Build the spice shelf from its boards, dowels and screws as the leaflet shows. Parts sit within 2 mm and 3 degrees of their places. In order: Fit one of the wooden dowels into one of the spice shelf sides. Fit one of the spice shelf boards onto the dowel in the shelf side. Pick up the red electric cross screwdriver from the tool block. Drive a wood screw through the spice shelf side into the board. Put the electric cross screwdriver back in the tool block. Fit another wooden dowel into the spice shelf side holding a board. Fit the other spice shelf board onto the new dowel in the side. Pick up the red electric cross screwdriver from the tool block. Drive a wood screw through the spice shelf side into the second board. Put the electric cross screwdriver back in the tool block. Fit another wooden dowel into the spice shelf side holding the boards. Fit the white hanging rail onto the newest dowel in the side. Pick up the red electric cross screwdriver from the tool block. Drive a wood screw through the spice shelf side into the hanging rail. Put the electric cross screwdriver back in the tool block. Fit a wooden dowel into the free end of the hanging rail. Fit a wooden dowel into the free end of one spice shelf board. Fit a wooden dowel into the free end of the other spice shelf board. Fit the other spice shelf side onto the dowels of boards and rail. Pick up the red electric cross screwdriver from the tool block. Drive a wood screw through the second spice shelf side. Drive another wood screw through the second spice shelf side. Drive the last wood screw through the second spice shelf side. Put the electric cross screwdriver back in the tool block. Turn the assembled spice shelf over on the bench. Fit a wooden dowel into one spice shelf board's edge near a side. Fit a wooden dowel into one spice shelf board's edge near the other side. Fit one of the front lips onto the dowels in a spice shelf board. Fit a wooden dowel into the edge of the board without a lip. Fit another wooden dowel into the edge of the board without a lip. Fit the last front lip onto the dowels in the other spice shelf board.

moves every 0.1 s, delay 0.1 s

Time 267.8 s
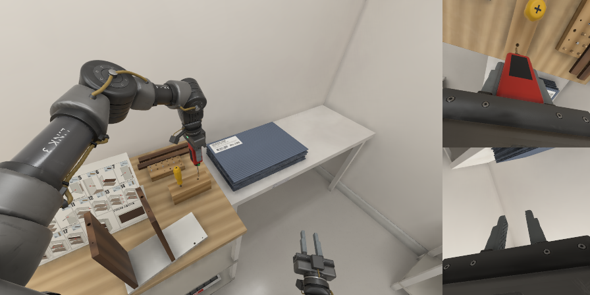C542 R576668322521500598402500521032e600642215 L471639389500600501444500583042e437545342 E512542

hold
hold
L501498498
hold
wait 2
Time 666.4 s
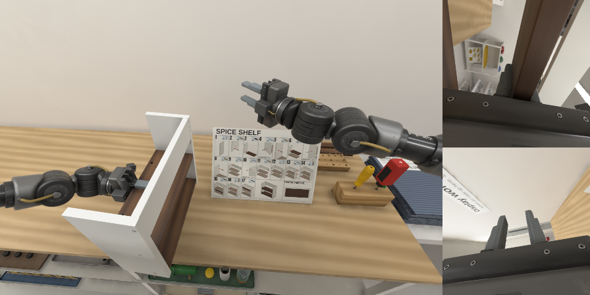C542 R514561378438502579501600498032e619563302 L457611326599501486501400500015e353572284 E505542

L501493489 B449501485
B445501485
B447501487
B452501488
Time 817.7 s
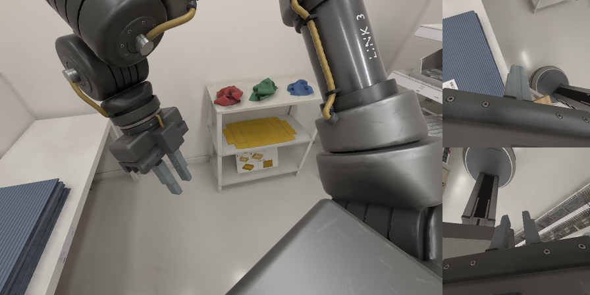C542 R480571302531594486540500592022e518486333 L357561281517585550595500469000e361508184 E462542

hold
hold
E503500
E516500
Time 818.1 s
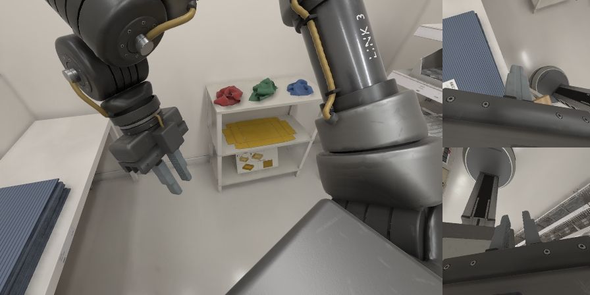C542 R480571302531594486540500591022e519486332 L357561281517585550595500468000e362508184 E462542

E538500
E565500
E592500
E618500
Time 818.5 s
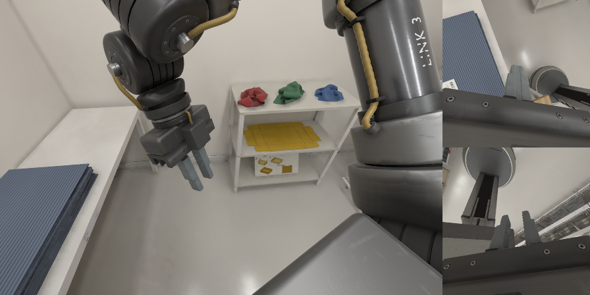C542 R493571304528594480556500583022e536486327 L368561305525585546588500452000e355508209 E472542

E638500
E655500
E666500
E673500
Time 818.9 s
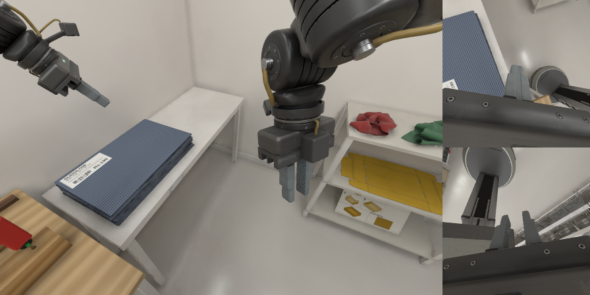C542 R536571293512594468593500536022e585486288 L435561365547585524545500411000e369508293 E507542

E673500
E669500
E657500
E642500
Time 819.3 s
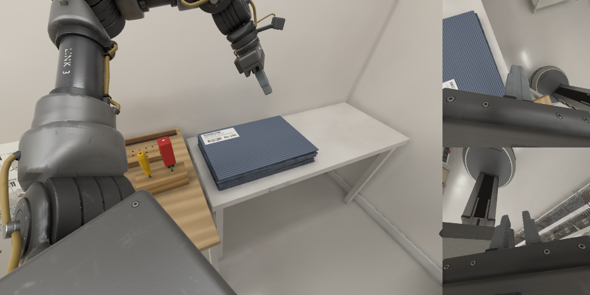C542 R570571250487594468593500463022e602486212 L544561371551585485472500404000e448508363 E550542

E621500
E597500
E569500
E540500
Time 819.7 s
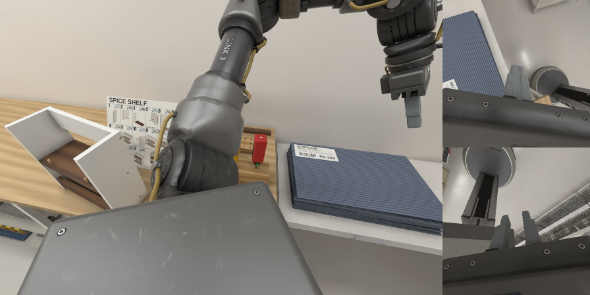C542 R570571211473594479563500422022e580486163 L609561330537585462428500430000e521508370 E579542

hold
hold
hold
hold
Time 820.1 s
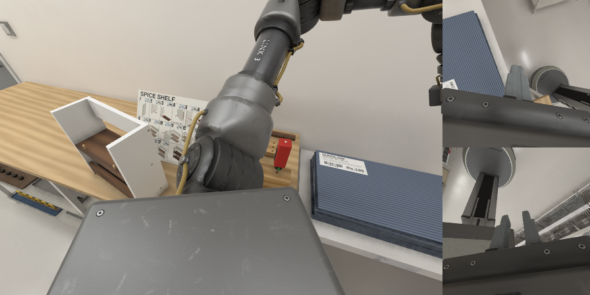C542 R568571204471594482555500416022e573486155 L618561318533585459422500438000e534508367 E585542

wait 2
L497503508500495501500
L493506517500489501500
L487513532501481502500e482518519
L483518544501473502500
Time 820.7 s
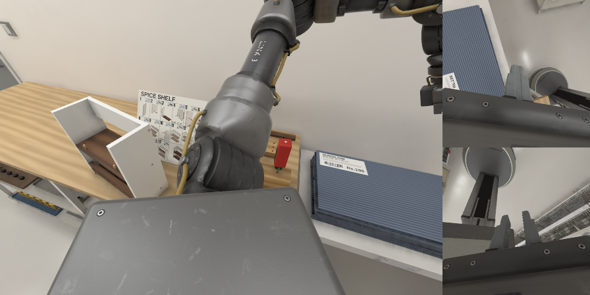C542 R568571204471594482555501416022e573486155 L615563325537586464432499427000e530511372 E585542

L483525552500468503500
L486529553499466502500
L489532552498465502500
L491534551497464501500
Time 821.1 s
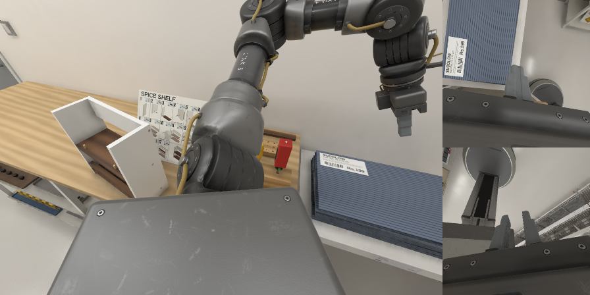C542 R568571204471594482555500416022e573486155 L610575346547586483472496404000e520523380 E585542

L493535548497465500500
L495535547496466500500
L495536546495466499500
L495538548494465498500
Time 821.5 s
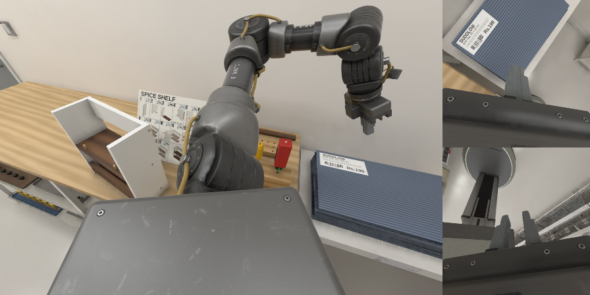C542 R568571204471594482555500416022e573486155 L607589365551586501520489403000e515533385 E585542

L495540548493464497500
L495540547492465497500e492527506
L494540547491465496500e495522504
L492539548491465496500e495519503
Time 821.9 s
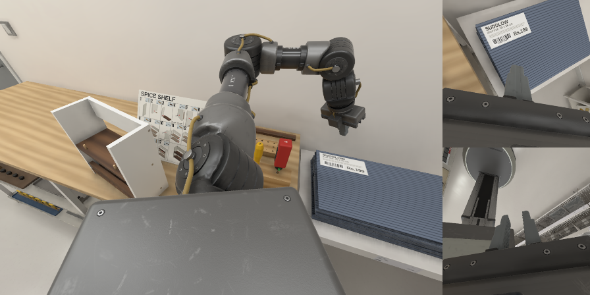C542 R568571204471594482555500416022e573486155 L605603382550585515559479422000e512541387 E585542

L491537548491465495500e495518503
L488537547491465495500
L486537548490465495500
L484535548490466495500
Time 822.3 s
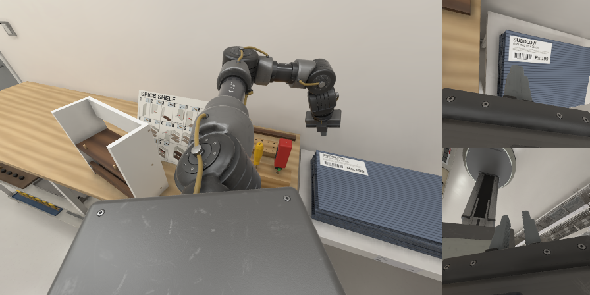C542 R568571204471594482555500416022e573486155 L600621404544585529588466468000e510549388 E585542

L481533549491467494500
L479531548492467494500
L477528546492468494500
L476525544492469494500
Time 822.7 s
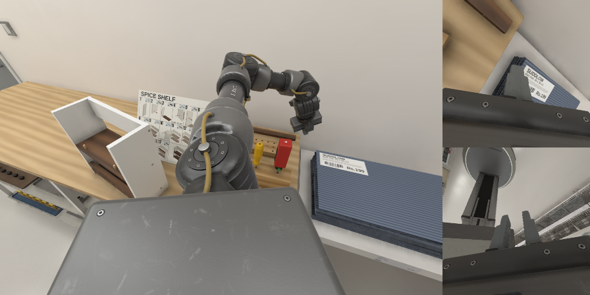C542 R568571204471594482555500416022e573486155 L593633422536586536590458510000e510552388 E585542

L473523545493469493500
L470522546494468493500
L467521547494468493500
L465519546495468492500
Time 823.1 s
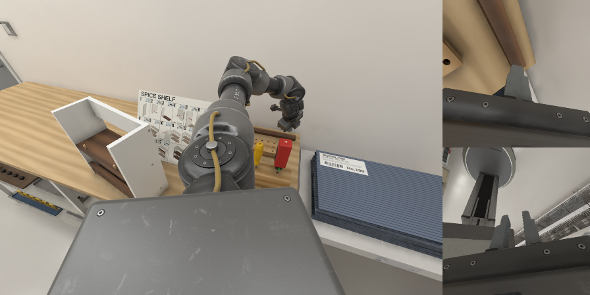C542 R568571204471594482555500416022e573486155 L579643443526587541569453556000e512556388 E585542

L464516545496469491500
L465513542497470492500
L472509532498477493500
L482505521500484495500
